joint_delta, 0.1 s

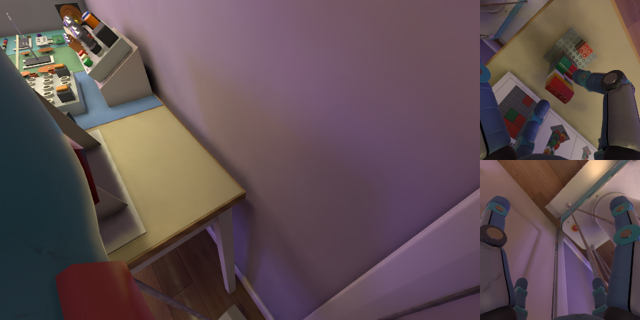R joints 11 39 -86 97 -164 60 172, 122 -222 671, -1 0 -100, 0 100 0, 126, tips 0 -73 123, 72 0 123, 0 72 123, -72 0 123. L joints -3 88 -123 135 137 55 -62, -134 396 885, -3 -2 -100, -100 -1 3, 41, tips 0 27 123, 96 0 108, 0 -27 123, -91 0 113. Torso joints 591. Base. Head 47 45. Camera 131 60 1187, 48 52 -71, 73 -68 0

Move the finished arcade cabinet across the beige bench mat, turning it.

Rr500500500 L491561486534456482504507t500503500i499500501m500497500r497500497 B500500500 E500500
